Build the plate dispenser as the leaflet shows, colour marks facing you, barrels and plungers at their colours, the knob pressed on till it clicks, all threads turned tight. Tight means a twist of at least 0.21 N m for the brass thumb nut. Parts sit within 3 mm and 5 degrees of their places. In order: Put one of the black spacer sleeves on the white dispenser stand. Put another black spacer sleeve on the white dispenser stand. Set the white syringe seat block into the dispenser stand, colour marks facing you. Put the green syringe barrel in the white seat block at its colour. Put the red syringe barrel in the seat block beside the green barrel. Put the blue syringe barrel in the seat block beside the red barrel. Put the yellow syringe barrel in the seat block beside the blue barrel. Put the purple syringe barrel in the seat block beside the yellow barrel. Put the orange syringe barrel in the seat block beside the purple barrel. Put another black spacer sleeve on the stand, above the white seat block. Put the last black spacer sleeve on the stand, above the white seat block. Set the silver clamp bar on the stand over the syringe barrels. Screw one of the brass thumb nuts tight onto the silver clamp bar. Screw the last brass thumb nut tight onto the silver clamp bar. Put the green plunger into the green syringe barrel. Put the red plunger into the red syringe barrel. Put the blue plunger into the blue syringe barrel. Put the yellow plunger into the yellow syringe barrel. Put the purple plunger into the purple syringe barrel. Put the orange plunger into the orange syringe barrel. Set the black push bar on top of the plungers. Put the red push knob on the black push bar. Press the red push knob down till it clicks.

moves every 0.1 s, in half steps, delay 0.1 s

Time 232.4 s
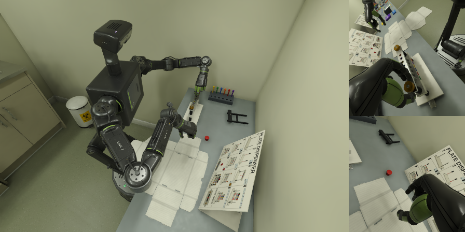C546 R522680387499600500598501519027t515517624i515576625m506543574r490540566l479539559e471639310 L548685493499600500532500595036t515479624i523428625m506428625r490459564l478460557e491655538

L499468499500494500500i500499500
L506462500500482500500r500500502
L513462504500470500500
L517464505500464500500
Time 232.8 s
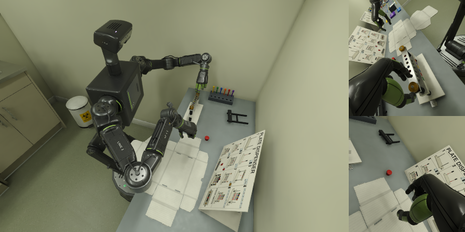C546 R522680387499600500598501519027t515517624i515576625m506543574r490540566l479539559e471639310 L550677493499600500516501599036t515479624i523428625m506428625r490459566l478461559e491652539

L520466505501462499500e494482513
L522468506501464499500
L523470507500464500500
L523470507499464499500
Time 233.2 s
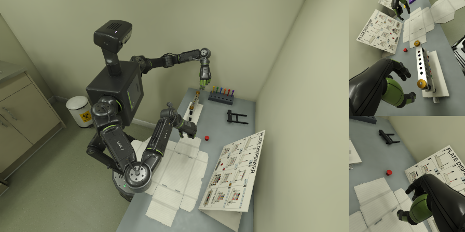C546 R522680387499600500598501519027t515517624i515576625m506543574r490540566l479539559e471639309 L555670495499600500487500599036t515479624i523428625m506428625r490459566l478461559e490649541

L524470506500464497500
L524470506501464499500
L524472506500464500500
L522472506501466499500
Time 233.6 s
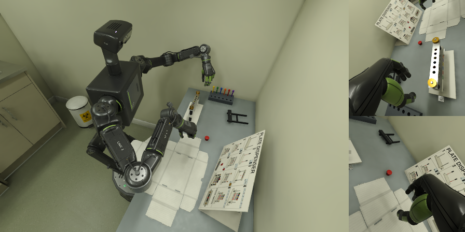C546 R522680387499600500598501519027t515517624i515576625m506543574r490540566l479539559e471639310 L561665497499600499461500592036t515479624i523428625m506428625r490459566l478461559e490647542

L517476505501472499500
L509484502500484500500
hold
L499498499
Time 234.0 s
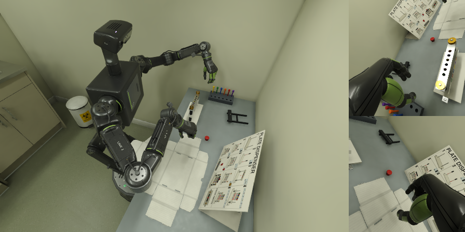C546 R522680387499600500598501519027t515517624i515576625m506543574r490540566l479539559e471639310 L563662498499600499452500588036t515479624i523428625m506428625r490459566l478461559e490646542

L499498499501500499500
hold
B500500499
B500500489
B500500472
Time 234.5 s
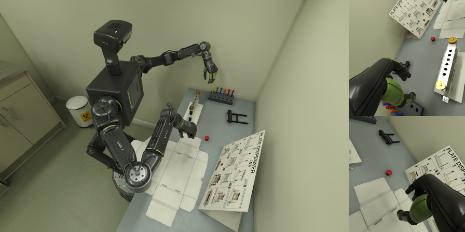C546 R521680386499600500598501518027t515517624i515576625m506543574r490540566l479539559e470639309 L564662496500600500452500588036t515479624i523428625m506428625r490459566l478461559e492646541

L497498497 B501500456
B501499450
B501499456
B500500471
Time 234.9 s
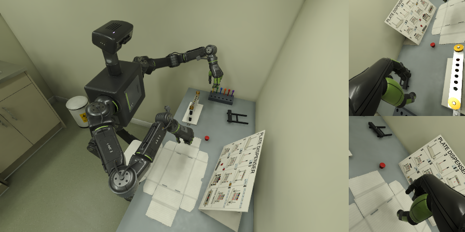C546 R515680374499600500600501505027t515517624i515576625m506543574r490540566l479539559e453639303 L572662478500600500464500593036t515479624i523428625m506428625r490459566l478461559e507646531

hold
hold
hold
hold
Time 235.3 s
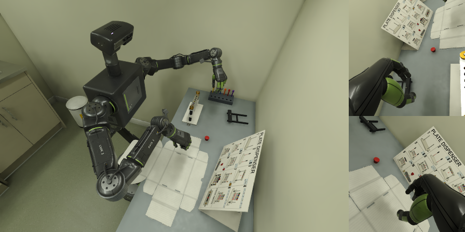C546 R513680371500600500600500502027t515517624i515576625m506543574r490540566l479539559e451639303 L573662473500600500467500594036t515479624i523428625m506428625r490459566l478461559e509646529

hold
hold
hold
hold
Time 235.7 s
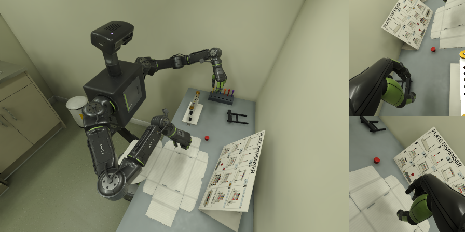C546 R513680371499600500600501502027t515517624i515576625m506543574r490540566l479539559e451639303 L573662473500600500467500594036t515479624i523428625m506428625r490459566l478461559e509646529

hold
Lt500501500i500497501m500502499
Lt500510501i498488502m499513492
Lt500522501i496477501m499522476
Lt501527500i494475499m500526460
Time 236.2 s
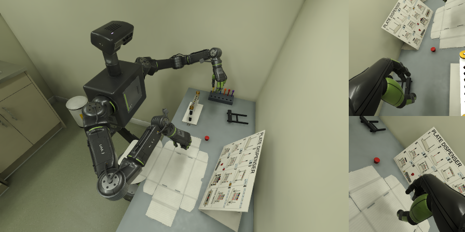C546 R513680371499600500600501502027t515517624i515576625m506543574r490540566l479539559e451639303 L573662473500600500467500594044t515488626i522416627m506440616r490459566l478461559e509646529

Lt500524498i494479497m500516460
Lt500514497i497488497
Li497495498m501502491
Lm500500496
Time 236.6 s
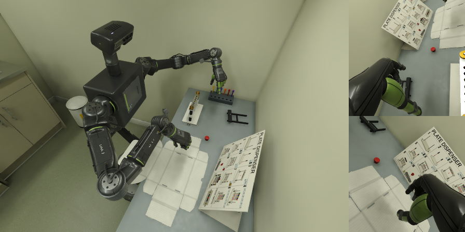C546 R513680371499600500600501502027t515517624i515576625m506543574r490540566l479539559e451639303 L573662473500600500467500594069t515511623i517397625m506457577r490459566l478461559e509646529

hold
hold
hold
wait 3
L500502508500488500500t500490501i500505500
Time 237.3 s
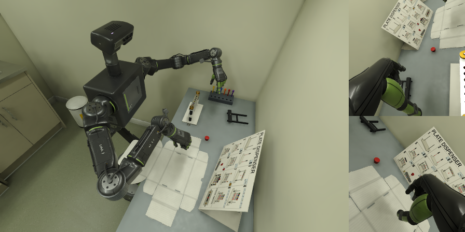C546 R513680371499600500600501502027t515517624i515576625m506543574r490540566l479539559e451639303 L573662473500600500467500594069t515512623i515399625m506456575r490459566l478461559e509646529

L505508518500474500500t500483501i500511500
L507512525500466500500t500484501
L508512526500464500500t500487500
L508512526499464499500t500486500i500508499
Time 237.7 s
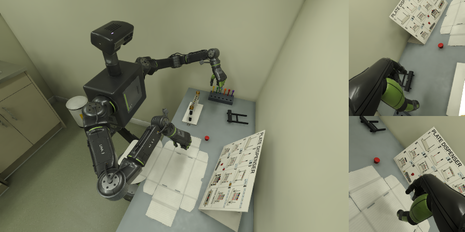C546 R513680371499600500600501502027t515517624i515576625m506543574r490540566l479539559e451639303 L575665479499600500443500582045t515493624i515410625m506456575r490459566l478461559e504645534

L508512526500464497500t500486500i500512500
L508512526501466499500t500488500i500513500
L510512525500464500500t500490500i500512500
L510512525500464500500t500492500i500512500
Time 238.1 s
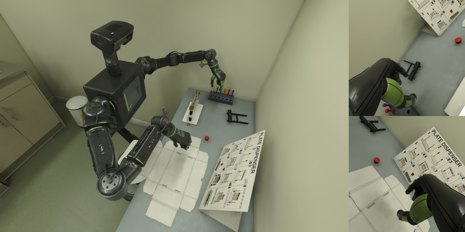C546 R513680371499600500600501502027t515517624i515576625m506543574r490540566l479539559e451639303 L578668485500600499425500566025t515480624i515423625m506456575r490459566l478461559e499644538

L508512526500464500500t500501500i500503500
L508512526501464499500t501492498i501510498m500500498r500500498l501500499
L507512525501464499500t500501500i500502500m501500500r500501500l500500501
L508512526500464500500t501491498i501511498m500500498r500500498l500500499
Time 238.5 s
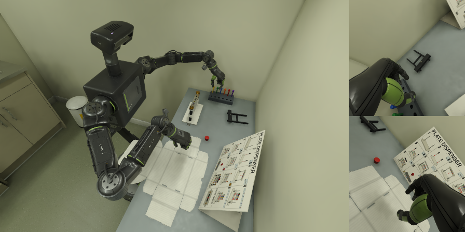C546 R513680371499600500600501502027t515517624i515576625m506543574r490540566l479539559e451639303 L580672491500600499410500543014t515474623i516433624m506457573r490460565l479461559e496643541

L508514526500466500500t500500501i499500501m500500501r500500501l500500501
L508512526500464500500t500494499i500505499m499500500r500500499l501500500
L508512526501464499500t499502501i499496501m500500501r500500501
L508512526501464499500m500500501
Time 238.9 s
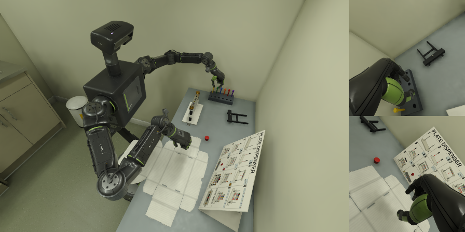C546 R513680371499600500600501502027t515517624i515576625m506543574r490540566l479539559e451639303 L583676498500600499401500513010t515471624i515435625m506457574r490460566l479461559e495643542

L510512525500464500500
L508512524500464500500
L508512526501464499500
L508512526501464499500
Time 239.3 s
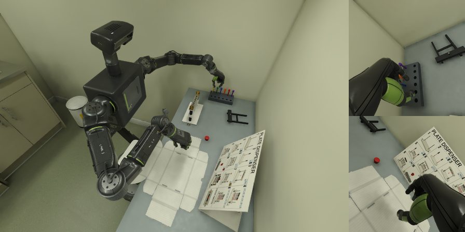C546 R513680371499600500600501502027t515517624i515576625m506543574r490540566l479539559e451639303 L585679503500600499401500489013t515473624i515433625m506457574r490460566l479461559e496645541

L507512525500466500500
L508512526500466500500
L510512525500464500500
L508512524501464501500
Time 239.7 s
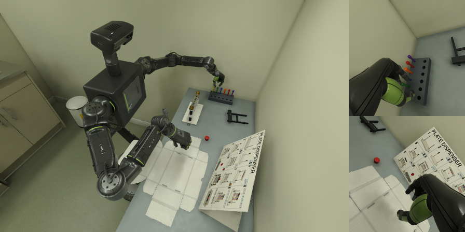C546 R513680371499600500600501502027t515517624i515576625m506543574r490540566l479539559e451639303 L588682509500600499407500462013t515473624i515433625m506457574r490460566l479461559e498647538

L508512526503464500500
L508512526501464499500
L507512525500464500500
L508510526500464500500e516506482
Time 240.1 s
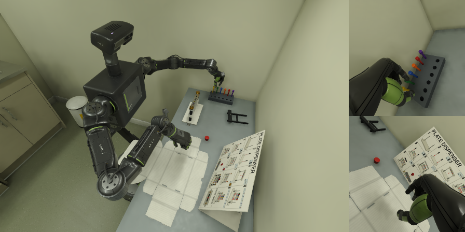C546 R513680371499600500600501502027t515517624i515576625m506543574r490540566l479539559e451639303 L590686516500600499424499436013t515473624i515433625m506457574r490460566l479461559e502650534

L510510525501466499500
L510512525501466499500
L507514525500464500500
L508512526500464500500
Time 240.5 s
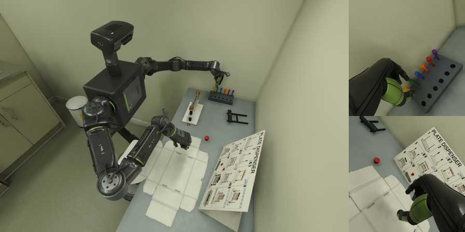C546 R513680371499600500600501502027t515517624i515576625m506543574r490540566l479539559e451639303 L592689521500600499441499419013t515473624i515433625m506457574r490460566l479461559e506652530

L508510526503464500500
L508510524503466500500
L507508519500472500500
L503504511500484500500
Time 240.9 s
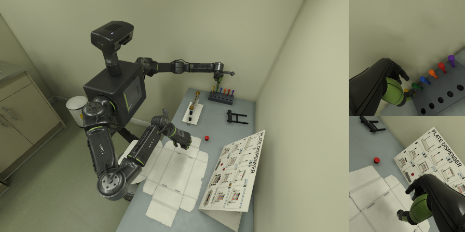C546 R513680371499600500600501502027t515517624i515576625m506543574r490540566l479539559e451639303 L595692527500600499463499407013t515473624i515433625m506457574r490460566l479461559e511653524

hold
L496496499
hold
L497498500
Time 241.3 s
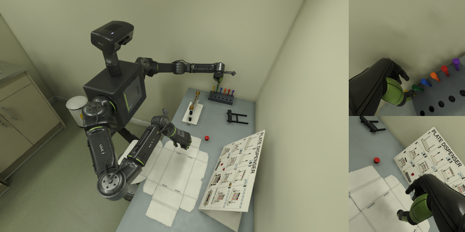C546 R513680371499600500600501502027t515517624i515576625m506543574r490540566l479539559e451639303 L595692527500600500465500406013t515473624i515433625m506457574r490460566l479461559e511653523

L499506499
L499516499
L499524499
L499526499t500495500i500504500
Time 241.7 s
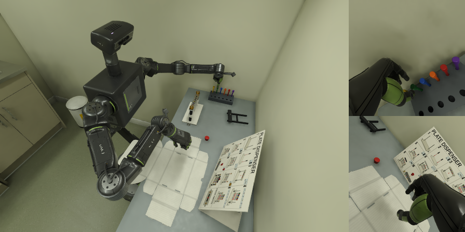C546 R513680371499600500600501502027t515517624i515576625m506543574r490540566l479539559e451639303 L595696527500600500465500406013t515473624i515433625m506457574r490460566l479461559e511655522

L496520499
L496510499i500504500
Lt500496500i500505500
Lt500497500
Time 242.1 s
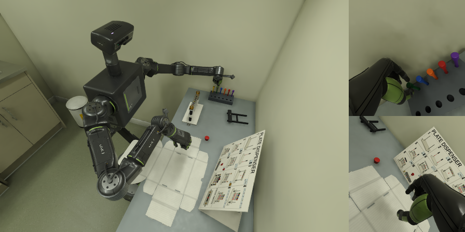C546 R513680371499600500600501502027t515517624i515576625m506543574r490540566l479539559e451639303 L595700527500600500465500406006t515468624i515437625m506457574r490460566l479461559e510656522

Lt500497500i500505500
Lt500496500i501505500
Lt501497499i501504499
L499494499t501493497i501507497m500500497r500500498l500500498
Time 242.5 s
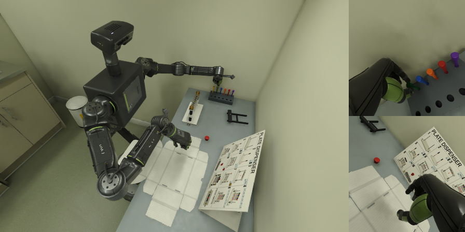C546 R513680371499600500600501502027t515517624i515576625m506543574r490540566l479539559e451639303 L595699527500600500465500406003t515467625i516440626m506457574r490460566l479461559e510656522

L497482500t501490496i501509496r500500497
L496464499m500500497l500500497
L493450496500504500500i501509498m500500497r500500497
L487442488500510500500t500491498m500500497r500500497l501500498
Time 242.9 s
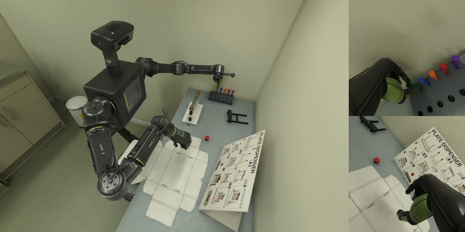C546 R513680371499600500600501502027t515517624i515576625m506543574r490540566l479539559e451639303 L594693527500600500464500407002t515466624i516441625m506456571r490460563l479461556e510654523

L470444473500522500500m500500497l501499498e479480535
L454448461500532500500i502510497m500500497r500500497l500499498
L442454453500536500500
L439458451500538500500m500500497r500499497l500500498
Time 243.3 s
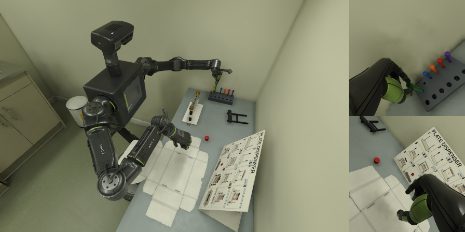C546 R513680371499600500600501502027t515517624i515576625m506543574r490540566l479539559e451639303 L586682519501600500445500417002t515466624i516441626m506456567r490460560l479460554e504650532

L438460449499538501500
L439460448499538501500t501490497m500500497r500499498l500499498
L441460449499538501500
L441460449499538501500m500499498r499499498
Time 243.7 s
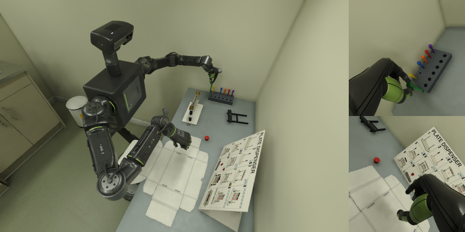C546 R513680371499600500600501502027t515517624i515576625m506543574r490540566l479539559e451639303 L573673508501600500423501436002t515466624i516441626m506456564r490459557l479459552e496645541

L439460448499538501500
L439460448499538501500
L441460449499538501500
L441460449500538500500
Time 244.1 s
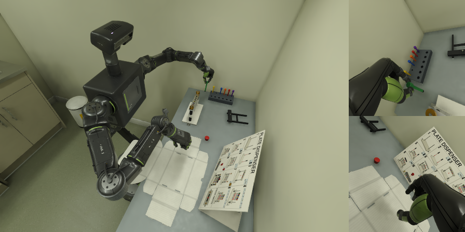C546 R513680371499600500600501502027t515517624i515576625m506543574r490540566l479539559e451639303 L561665497500600500408500460003t515466624i516441626m506455563r490458556l478459552e491638545

L439462448500538500500
L441470449499536501500
L448490456499532501500
L459512465499528501500
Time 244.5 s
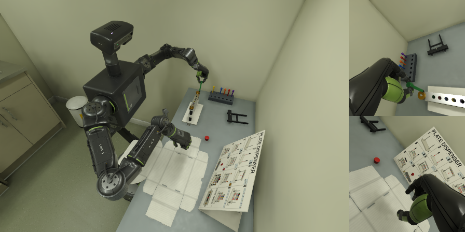C546 R513680371499600500600501502027t515517624i515576625m506543574r490540566l479539559e451639303 L547660486501600500401501489003t515466624i516441626m506455563r490458556l478459552e487633548

L473526479499524501500
L487532491497518500500
L493520496499510499500
L497504497
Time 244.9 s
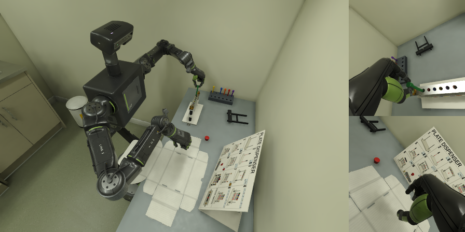C546 R513680371499600500600501502027t515517624i515576625m506543574r490540566l479539559e451639303 L545666484501600500400501500003t515466624i516441626m506455563r490458556l478459552e482626551

Lt502491497m500500499r500499500l500499499
hold
hold
hold
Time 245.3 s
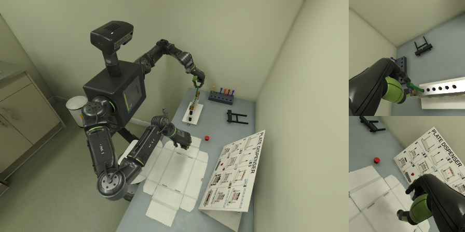C546 R513680371499600500600501502027t515517624i515576625m506543574r490540566l479539559e451639303 L545666484501600499400501500003t516466624i516441626m506455563r490457556l478458551e482626551

L497496503501500496500
L497498503500500492500
L497500500
L496502499500500497500
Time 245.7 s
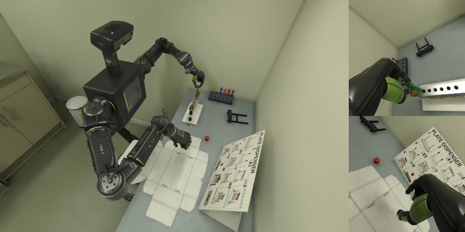C546 R513680371499600500600501502027t515517624i515576625m506543574r490540566l479539559e451639303 L545666484504600499400504500003t516466624i516441626m506455563r490457556l478458551e480623551

L499506499
L499506499
L497506500
L497508500
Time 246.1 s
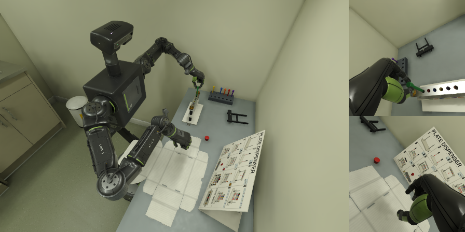C546 R513680371499600500600501502027t515517624i515576625m506543574r490540566l479539559e451639303 L545668484505600499400505500003t516466624i516441626m506455563r490457556l478458551e479623551

hold
hold
hold
hold
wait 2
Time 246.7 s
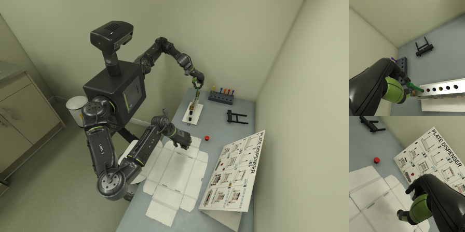C546 R513680371499600500600501502027t515517624i515576625m506543574r490540566l479539559e451639303 L545669484505600499400505500003t516466624i516441626m506455563r490457556l478458551e479623551

hold
L497500500
L497504500
L497506500
L496506499
hold
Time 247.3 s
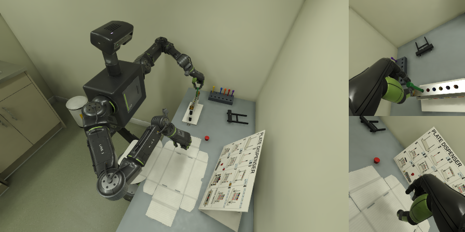C546 R513680371499600500600501502027t515517624i515576625m506543574r490540566l479539559e451639303 L545670484505600499400505500003t516466624i516441626m506455563r490457556l478458551e479622552

hold
hold
L499498499
hold
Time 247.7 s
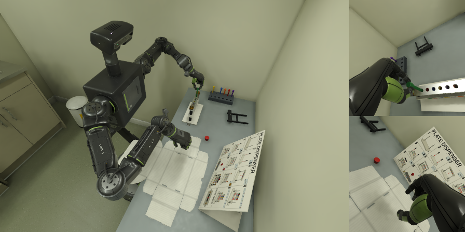C546 R513680371499600500600501502027t515517624i515576625m506543574r490540566l479539559e451639303 L545671484505600499400505500003t516466624i516441626m506455563r490457556l478458551e479623552

hold
L497512500
L496528499
L496540499
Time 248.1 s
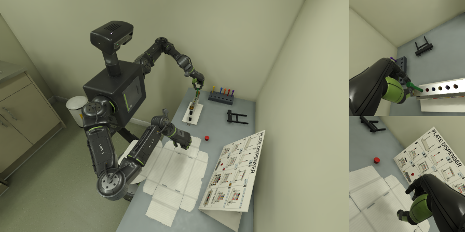C546 R513680371499600500600501502027t515517624i515576625m506543574r490540566l479539559e451639303 L545673484505600500400505500003t516466624i516441626m506455563r490457556l478458551e479623551

L497544500
L497536500
L499522499
L499514499
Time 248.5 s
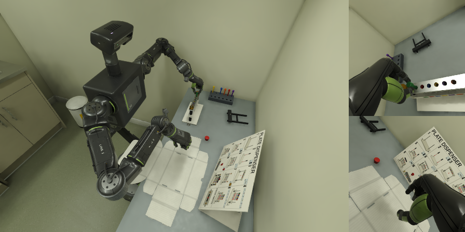C546 R513680371499600500600501502027t515517624i515576625m506543574r490540566l479539559e451639303 L545682484505600499400505500003t516466624i516441626m506455563r490457556l478458551e480624551

L497510500
hold
L497500500
hold
